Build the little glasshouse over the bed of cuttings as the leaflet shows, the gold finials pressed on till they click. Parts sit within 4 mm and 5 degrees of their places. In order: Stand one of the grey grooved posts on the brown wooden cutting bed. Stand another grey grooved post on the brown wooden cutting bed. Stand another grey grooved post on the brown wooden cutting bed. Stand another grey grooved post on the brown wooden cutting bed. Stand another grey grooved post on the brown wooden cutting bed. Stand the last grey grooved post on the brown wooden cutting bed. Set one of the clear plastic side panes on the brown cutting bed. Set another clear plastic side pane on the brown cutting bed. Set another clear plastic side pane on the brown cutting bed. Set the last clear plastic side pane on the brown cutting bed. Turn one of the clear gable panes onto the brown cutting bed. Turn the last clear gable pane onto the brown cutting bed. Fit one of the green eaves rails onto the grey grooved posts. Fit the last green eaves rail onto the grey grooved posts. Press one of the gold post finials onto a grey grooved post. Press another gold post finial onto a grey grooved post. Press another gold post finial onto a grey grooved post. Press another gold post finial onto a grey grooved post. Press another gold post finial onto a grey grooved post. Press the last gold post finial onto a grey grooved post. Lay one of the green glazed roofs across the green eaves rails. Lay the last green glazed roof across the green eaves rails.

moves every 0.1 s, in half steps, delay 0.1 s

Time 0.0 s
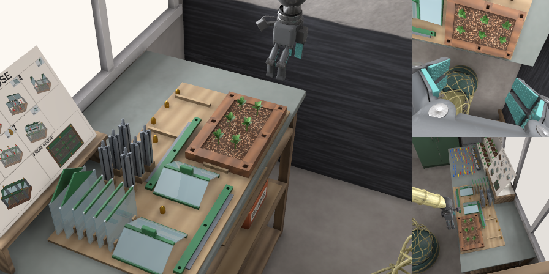C540 R557722588501600500549500587112e636576577

hold
B500500504
B500500514
B500500529
R498500496 B500500542
R496500496 B500500554
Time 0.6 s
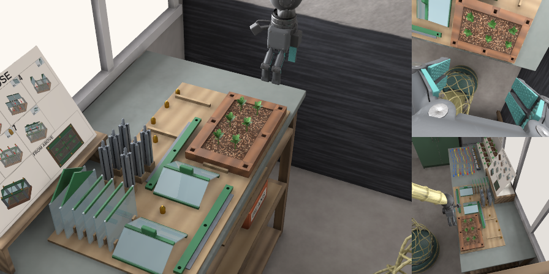C540 R551722581501600500543500590112e632576575

B500500563
R498500498 B500500569
B500500572
B500500573
R500498498 B500500570
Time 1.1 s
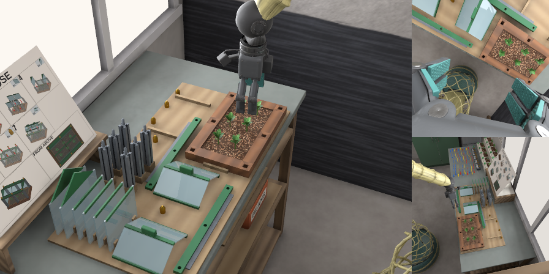C540 R529722547501600500519500598112e610576563

B500500564
B500500556
R502500501 B500500544
B500500531
R503500504 B500500517
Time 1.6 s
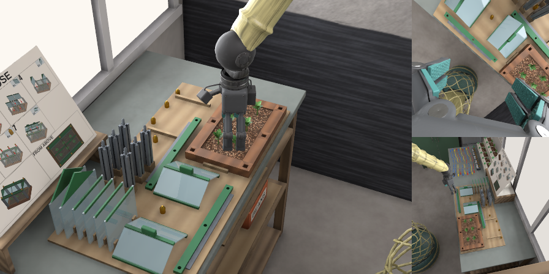C540 R518722516501600500499500600112e593576546

hold
R501498503
hold
R500500500
hold
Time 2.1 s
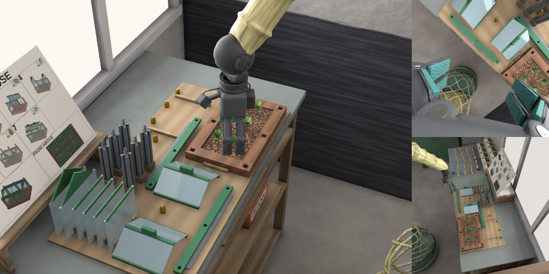C540 R518722513501600500497500600112e591576544

hold
hold
E493501
E471503
E440507
E406511
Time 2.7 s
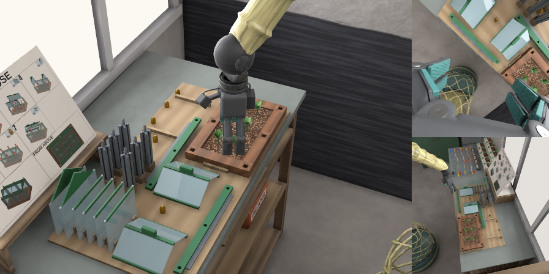C540 R518722513501600500497500600112e591576544

E378515
E362517
E358518
E368516
E391513
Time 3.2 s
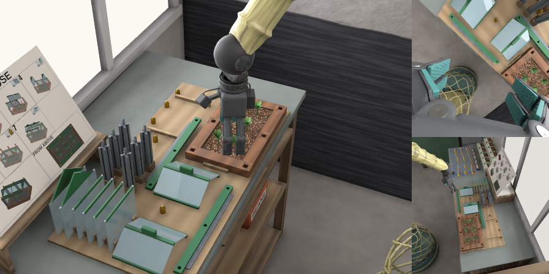C540 R518722513501600500497500600112e591576544

E424509
hold
hold
hold
hold
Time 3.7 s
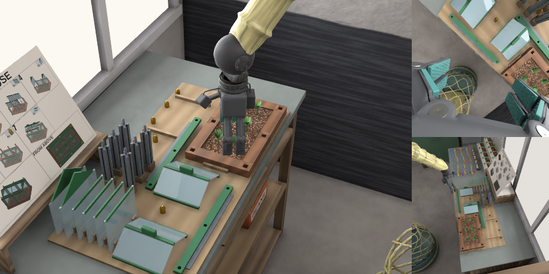C540 R518722513501600500497500600112e591576544

hold
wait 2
R498482501500502500500
R495466503500506500460
R486460512500514500460
R476466519500524500460
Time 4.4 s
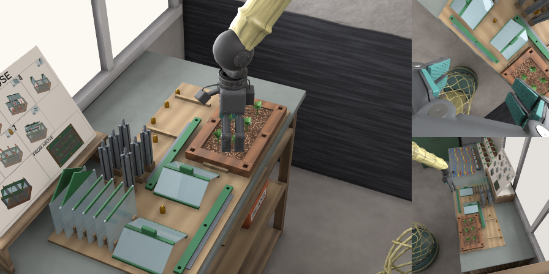C540 R517719514501600500499500600110e594574545

R468484524500532500460
R463498528500534500467
R463508528500536500500
R463512528500536500500
R464514529501536502500
